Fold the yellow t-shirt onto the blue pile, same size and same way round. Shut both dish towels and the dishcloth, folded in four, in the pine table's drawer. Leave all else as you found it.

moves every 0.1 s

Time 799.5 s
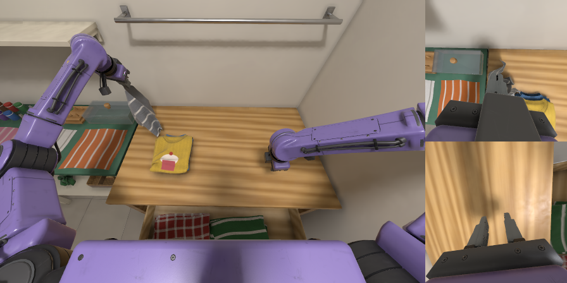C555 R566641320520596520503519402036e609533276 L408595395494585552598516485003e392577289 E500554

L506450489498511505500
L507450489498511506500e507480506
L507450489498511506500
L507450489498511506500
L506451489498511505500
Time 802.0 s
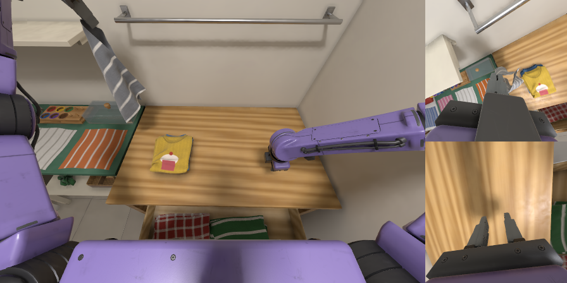C555 R566641320520596520503520402036e609533276 L415538382496588548577533446003e407546294 E500554

hold
hold
hold
hold
hold
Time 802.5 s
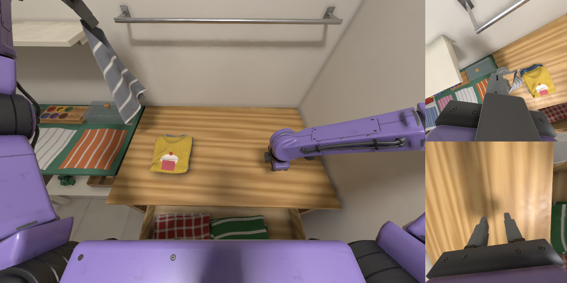C555 R566641320520596520503519402036e609533276 L415538382496588548577533446003e407546294 E500554

hold
hold
hold
hold
hold
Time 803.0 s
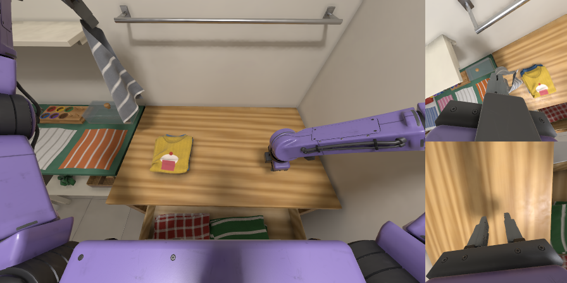C555 R566641320520596520503519402036e609533276 L415538382496588548577533446003e407546294 E500554

B495500500
B483500500
B467500500
B453500501
B444500501
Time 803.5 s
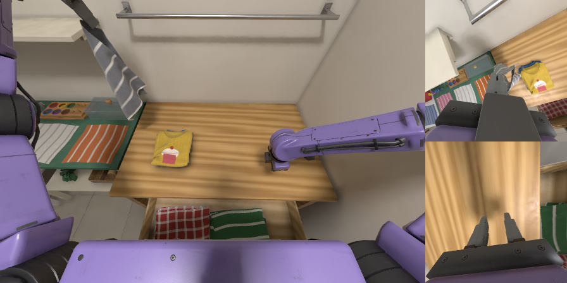C555 R566641319520596519503519402036e609532274 L415539382496588548577533446003e407546293 E500554

B440500501
B442500501
B450500501
B462500501
B476500500
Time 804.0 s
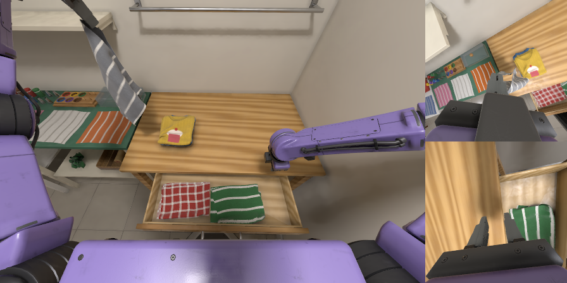C555 R566641320520596520503520402036e609533277 L415538382496587549577533446003e407547295 E500555

hold
hold
hold
hold
hold
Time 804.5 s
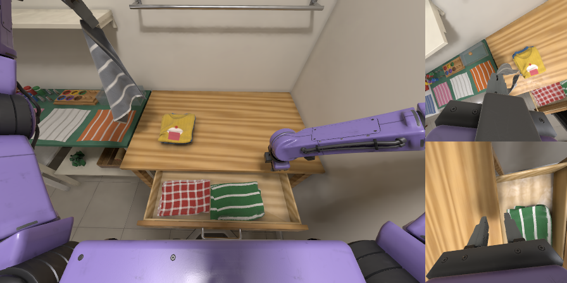C555 R566641319520596519503519402036e609533275 L415539382496588548577533446003e407546293 E500554

hold
hold
hold
hold
hold
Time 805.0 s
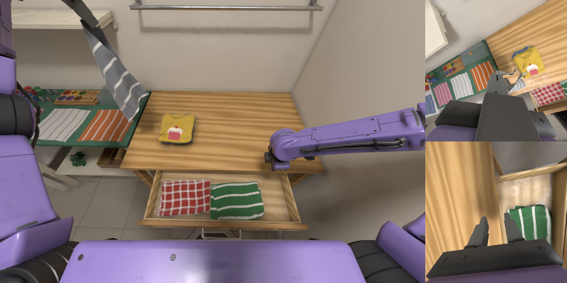C555 R566641320520596520503519402036e609533276 L415538382496588548577533446003e407546294 E500554

hold
R495495505499500503503 L504498496499499499500
R490490513498500506504 L507497495498498499500
R483484523497499511500 L512496492497496498500
R479479529497499514500 L516494490496495497500
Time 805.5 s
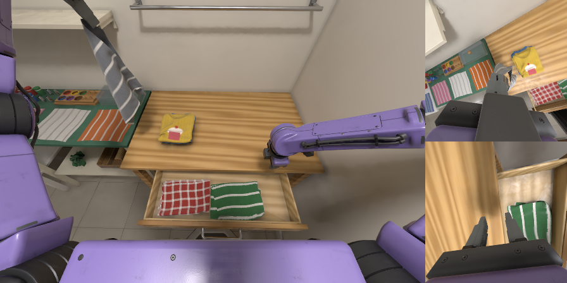C555 R564639323514597518502518402040e610533276 L416538381496588547579531447003e407545294 E500554

R476476532496499516500 L518493487496494497500
R474475533496499517503 L519493486495494496500
R473476532496498517500e505514507 L518494487495494496500
R472476531496498517500e504515509 L517495488495494496500
R472477529496499517500e502515510 L517496488495494496500e505485494
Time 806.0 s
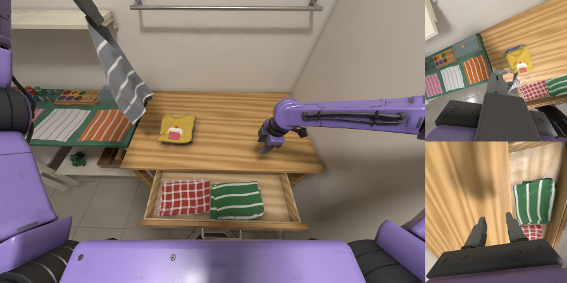C555 R553629336492599512501512401043e612538278 L424535376497591541584524452003e410542293 E500554

R472478528496499517503 L518496488495494496500e505483492
R472480525496499517500 L517496488495494496500e505483492
R472481523496499517500 L516496488495494496500e506486494
R471482521497499517500 L516497490495494496500e506488495
R471484519497499518500 L515499490495495496500e506489496
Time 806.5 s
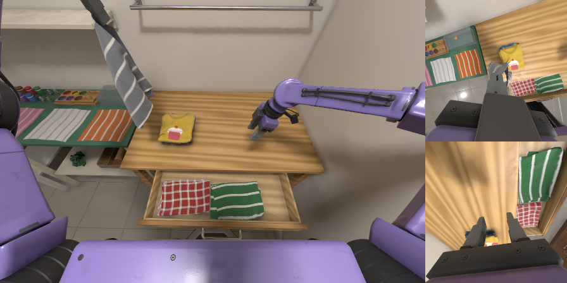C555 R542621346469595506500506400046e611543283 L431534372499594535589517458003e411536291 E500555

R471485518498500518500 L515499491496496497500
R471485517499501518503 L515500491496496498500
R471485516500502518500 L515499491497496499500
R471485516500502517500 L514500491497496499500
R471486515500501517500 L514500492497497499500
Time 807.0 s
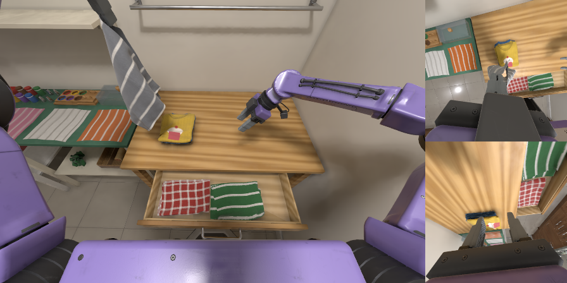C555 R530614353447585504498504400049e610548287 L437534368499595530592512463003e413532289 E500554

R470486515500501518500 L513500492497497498500
R470486514500501518500 L513500493497497498500
R470487514500502518500 L513500493498497499500
R470487512500502518500 L514499493498497499500
R470488512500502518503 L513499493498497499500
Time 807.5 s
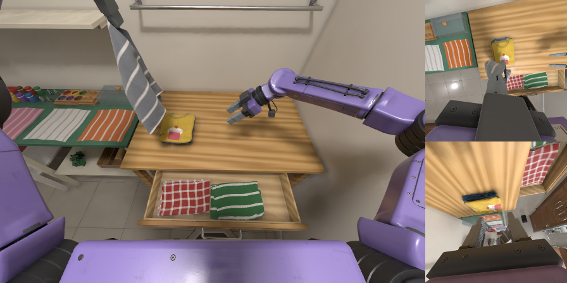C555 R517609359428569505496503400049e608555291 L442534365499596527594510467003e415530288 E500554

R471488510500502518500 L513499493497496499500
R470489509500501517500 L512500493497496499500
R470490508500502517500 L512500494497496499500
R470491506500502517500 L511500494497497499500
R475493504500502515500 L509500495498497499500
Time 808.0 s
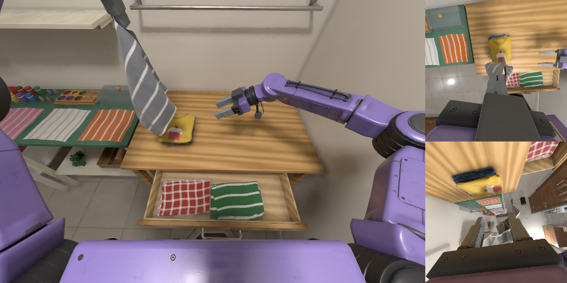C555 R505605363414550506493501400052e605563295 L447533363499597523595507471003e418528288 E500554

R481495502500501512500 L507500496
R489497501 L504500498499499499500
hold
hold
hold
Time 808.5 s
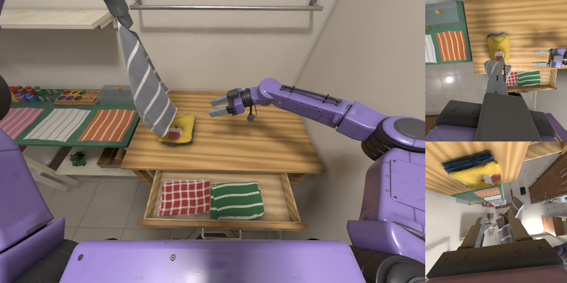C555 R500603363409541507492500400052e604567297 L449534362500598522596506472003e418528288 E500554

hold
hold
hold
hold
hold
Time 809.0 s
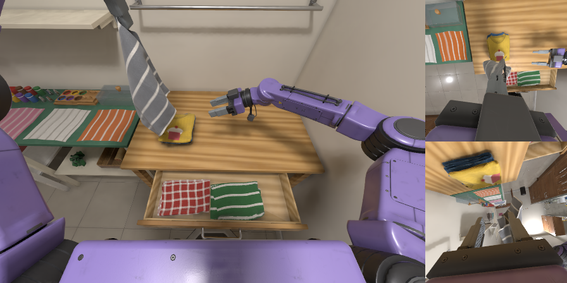C555 R500603363409541507492500400052e604567297 L449534362500598522596506472003e418528288 E500554

hold
hold
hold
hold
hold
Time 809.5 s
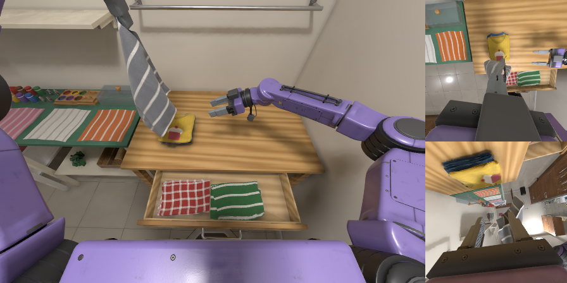C555 R500603363409541507492500400052e604567297 L449534362500598522596506472003e418528288 E500554

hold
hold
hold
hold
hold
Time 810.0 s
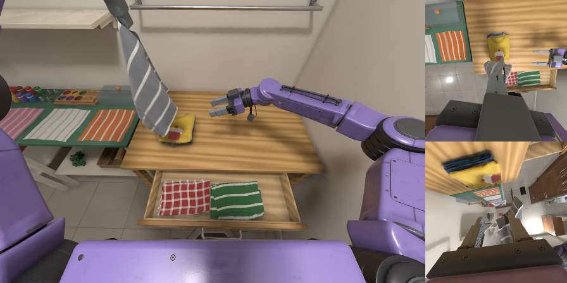C555 R500603363409541507492500400052e604567297 L449534362500598522596506472003e418528288 E500554

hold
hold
L501500500501502500500
R499500500500500501500 L501500499501505499500e496498497
R498499500 L501501499501509499500
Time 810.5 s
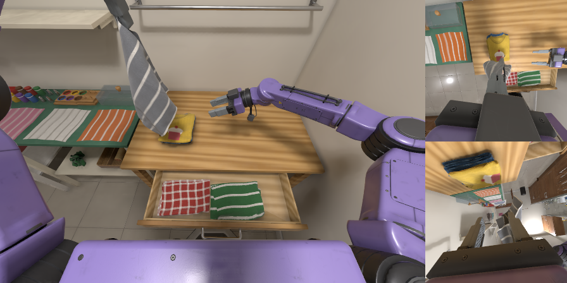C555 R500603363409541507492500400052e604567297 L449534362501598522595506471003e418528288 E500554

L500502499501512498500
R498499500500499501500 L500503499502514498500
R498499500 L500503499502514498500
R498499501500499501500 L500503499502515498500
L501503499501515498500
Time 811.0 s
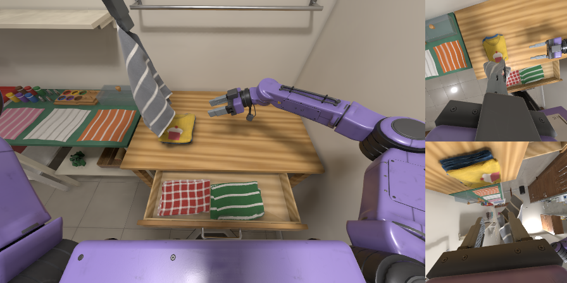C555 R499603363408540506493500400052e604568297 L449535361507597524589505454003e414529287 E500554

R499499501500500501500 L501502499501515498500
R498499500500500501500 L501502499501515499500
L501502499502515499500
R498499500500500501500 L501503499502515499500
R498499500 L500503499502515498500
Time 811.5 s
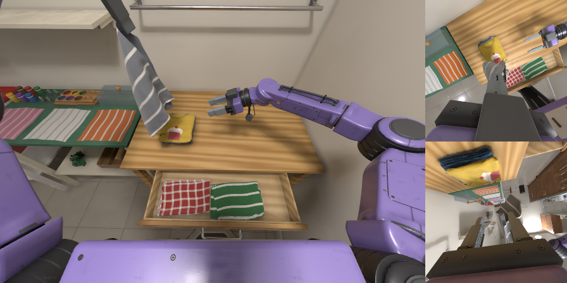C555 R499603364408539506493500400052e603568297 L450536361514596524577505436003e411532288 E500554

R498499500500499502497 L500503499502515498500
R498499500 L501503498501515498500
R498499500 L501502498501515498500
R498499500 L501502498501515498500
R498499500500500501500 L501502499502515498500
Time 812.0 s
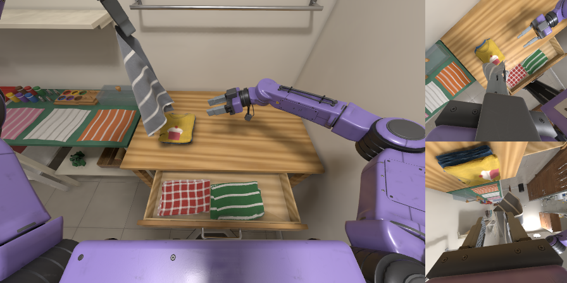C555 R498602364407537505494500400049e603569298 L450537361521595522562504422003e408535288 E500554

L500502499502515499500
R498499500500500501500 L500502498502514499500
R498499501501499501500 L500503498502514499500e496509504
L501503498502515498500
R498499501500499501500 L500503498502515498500
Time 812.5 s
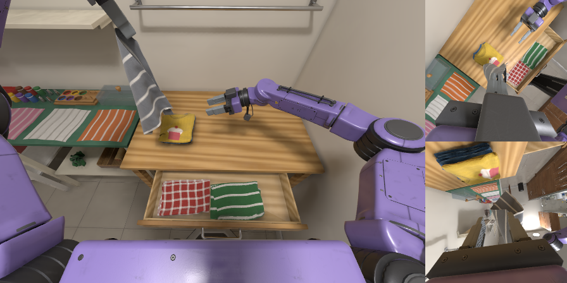C555 R497602364407536505495500400049e602570298 L450538360527594520545506411003e407538290 E500554

R498499500500500501500 L500503498501515498500
R498498500500500502500 L501502498501515498500
L501502498501515498500
R499499500 L501502498502515499500
R499499501500499501500 L501503498502515499500
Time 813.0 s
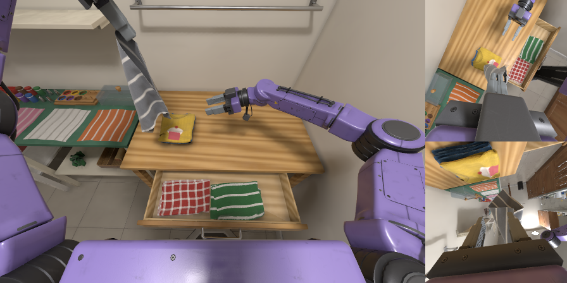C555 R496602364406534505495500400049e602571298 L450539359533593515525506403003e406540291 E500554

R498499501 L500503498502515499500
R498499500500499501500 L500503498502515498500
R498499500500500501500 L500502498502515498500
R498499500500500501500 L500502498502515498500
R498499500500500501500 L501502498502515498500e500498499
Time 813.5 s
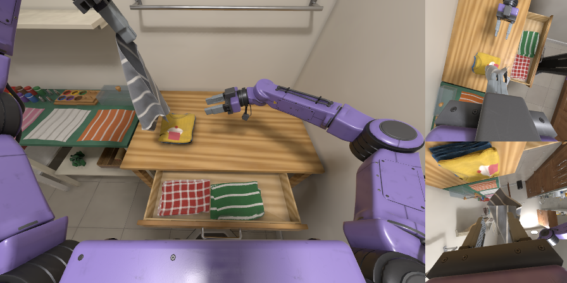C555 R496601364406533504496500400049e602571299 L450540359538592510505509401003e406542291 E500554

L500503498501514499500
R499499500500500501500 L500502498501512499500
L500501498501509499500
hold
hold
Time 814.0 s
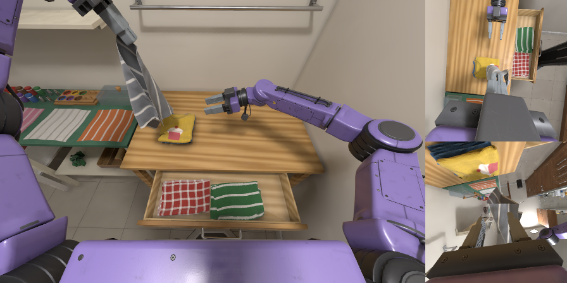C555 R495601364405532504496500400049e601572299 L450541358541591505489511401003e406541291 E500554

L500500500500501500500
hold
hold
hold
hold
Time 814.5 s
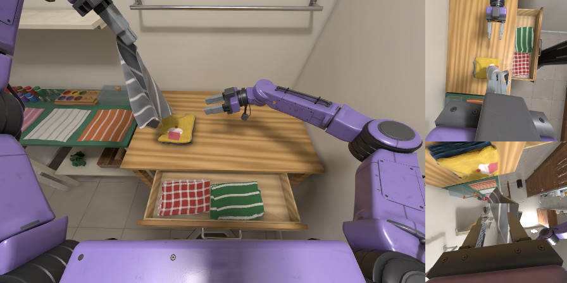C555 R495601364405532504496500400049e601572299 L450541358541591505488511401003e407541291 E500554

hold
hold
hold
hold
hold
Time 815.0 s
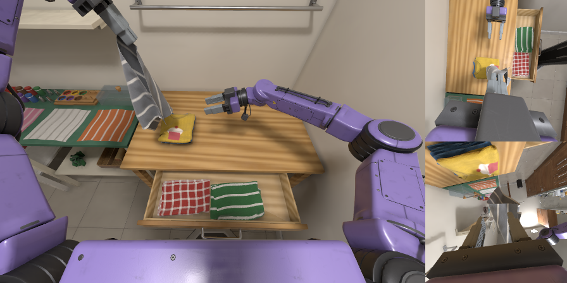C555 R495601364405532504496500400049e601572299 L450541358541591505488511401003e407541291 E500554

hold
hold
L500500499500500502500
L500500499500500504500e502493497
L500500499501500506500e503490496
R500500500 L500500500501499508500
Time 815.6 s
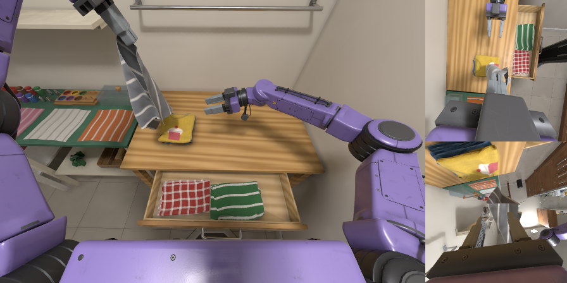C555 R495601364405532504496500400049e601572299 L450541358537593505488510401003e407540291 E500554

L500499500501499509500
L500500500501499510500
L500499500501499510500e510486496
L500500500500499510500
L500499499500499510500
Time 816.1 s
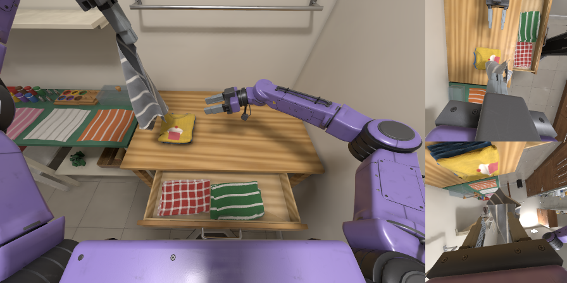C555 R495601364405532504496500400049e601572299 L450541358524597507488510401003e411535290 E500554

L500499499501499510500
L500500500501499511500e509488496
L500500500501499510500
L500500500500499509500
L500499500500499506500e508491495
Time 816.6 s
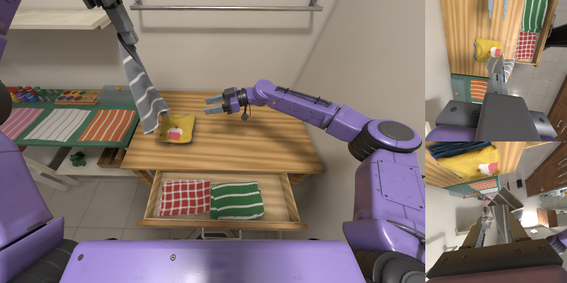C555 R495601365405532504496500400049e601572299 L450541358510599508489509401003e414531289 E500554

L500500500500499504500
hold
hold
hold
hold
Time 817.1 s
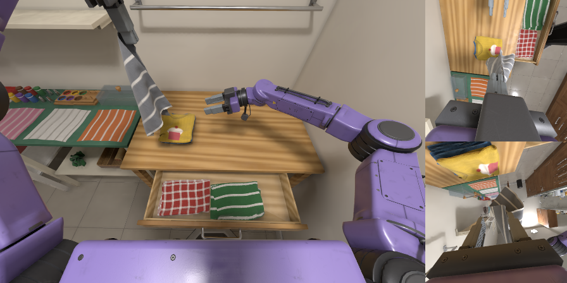C555 R495601364405532504496500400049e601572299 L450541358508599508489509401003e416529288 E500554

hold
hold
hold
hold
hold
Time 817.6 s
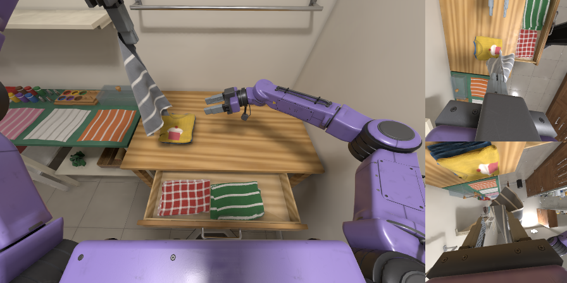C555 R495601364405532504496500400049e601572299 L450541358508599508489509401003e416529288 E500554

hold
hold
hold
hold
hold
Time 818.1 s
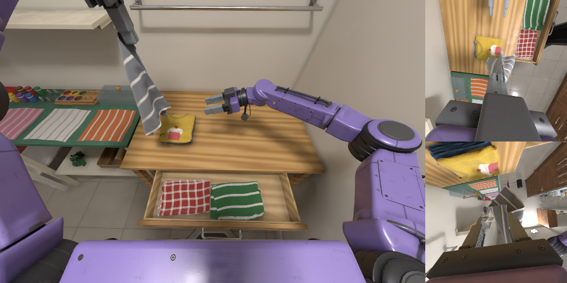C555 R495601364405532504496500400049e601572299 L450541358508599508489509401003e416529288 E500554

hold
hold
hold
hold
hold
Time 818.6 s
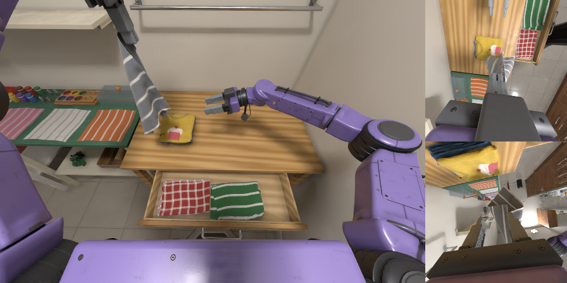C555 R495601364405532504496500400049e601572299 L450541358508599508489509401003e416529288 E500554

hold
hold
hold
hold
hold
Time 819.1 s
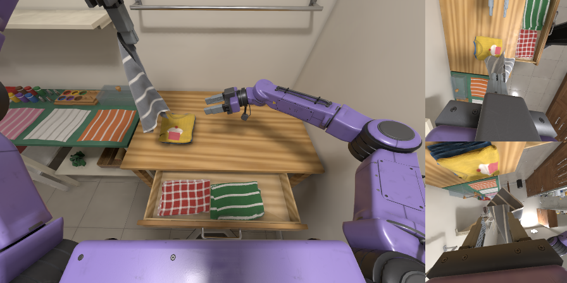C555 R495601364405532504496500400049e601572299 L450541358508599508489509401003e416529288 E500554

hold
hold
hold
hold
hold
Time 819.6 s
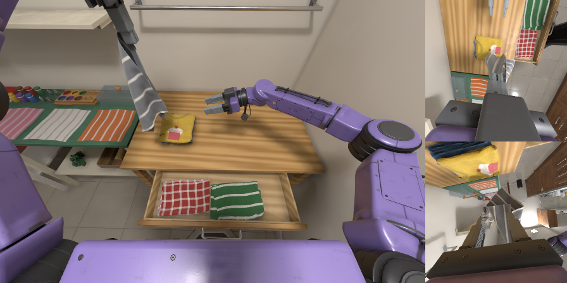C555 R495601364405532504496500400049e601572299 L450541358508599508489509401003e416529288 E500554

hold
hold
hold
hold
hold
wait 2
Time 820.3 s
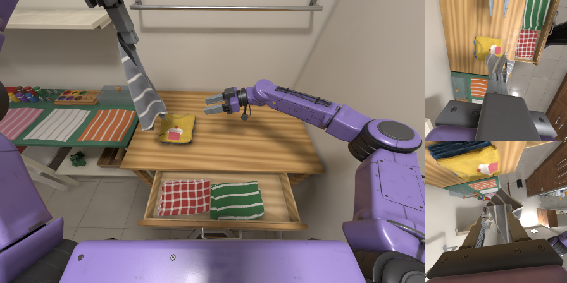C555 R495601364405532504496500400049e601572299 L450541358508599508489509401003e416529288 E500554

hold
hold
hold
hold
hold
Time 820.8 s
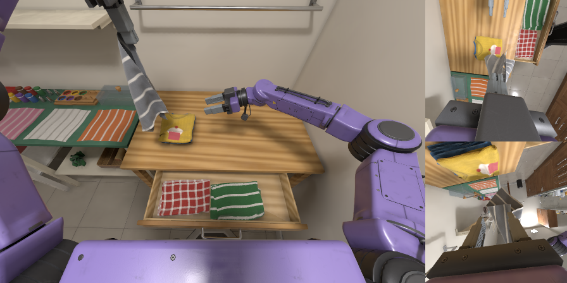C555 R495601364405532504496500400049e601572299 L450541358508599508489509401003e416529288 E500554

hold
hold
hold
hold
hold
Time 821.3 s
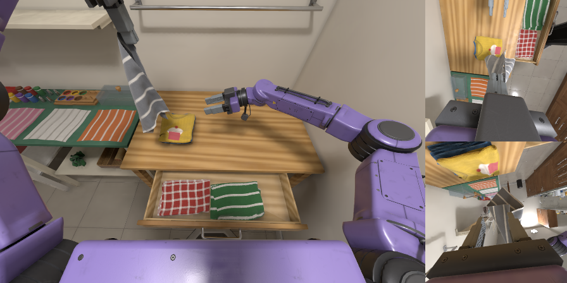C555 R495601364405532504496500400049e601572299 L450541358508599508489509401003e416529288 E500554

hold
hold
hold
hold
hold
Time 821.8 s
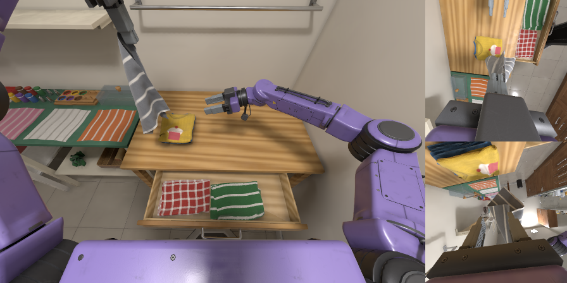C555 R495601364405532504496500400049e601572299 L450541358508599508489509401003e416529288 E500554

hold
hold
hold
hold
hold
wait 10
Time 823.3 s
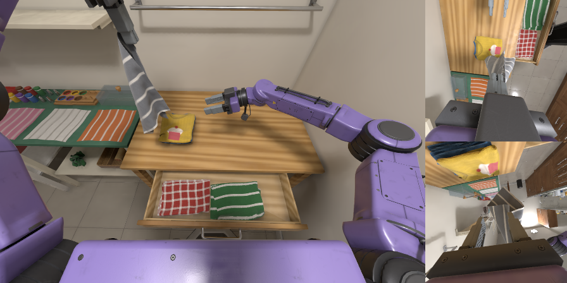C555 R495601364405532504496500400049e601572299 L450541358508599508489509401003e416529288 E500554

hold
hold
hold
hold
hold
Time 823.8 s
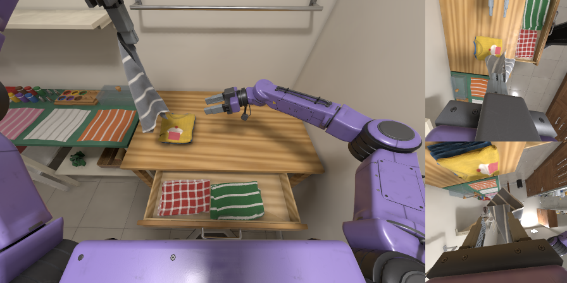C555 R495601364405532504496500400049e601572299 L450541358508599508489509401003e416529288 E500554

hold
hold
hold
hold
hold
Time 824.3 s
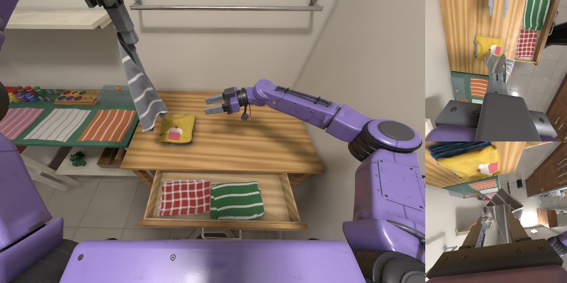C555 R495601364405532504496500400049e601572299 L450541358508599508489509401003e416529288 E500554

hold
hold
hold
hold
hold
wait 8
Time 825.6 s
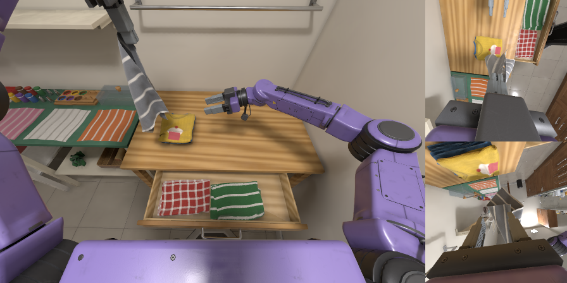C555 R495601364405532504496500400049e601572299 L450541358508599508489509401003e416529288 E500554

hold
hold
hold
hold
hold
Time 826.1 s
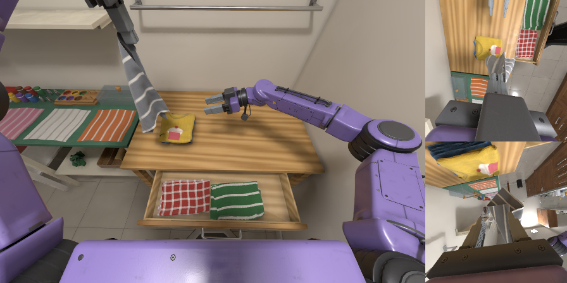C555 R495601364405532504496500400049e601572299 L450541358508599508489509401003e416529288 E500554

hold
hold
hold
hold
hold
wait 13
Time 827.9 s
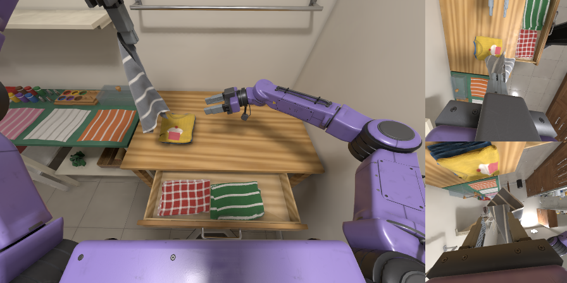C555 R495601364405532504496500400049e601572299 L450541358508599508489509401003e416529288 E500554

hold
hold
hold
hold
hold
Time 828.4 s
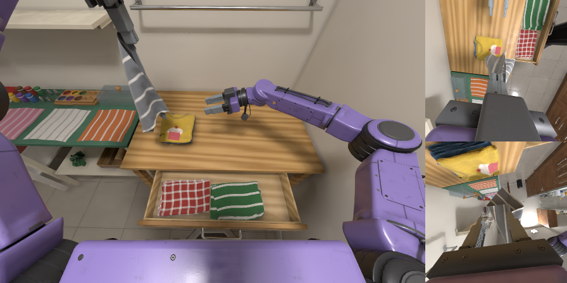C555 R495601364405532504496500400049e601572299 L450541358508599508489509401003e416529288 E500554

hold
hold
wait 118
R494500497500502501497
R487500494500504502495
R477501489501507502500
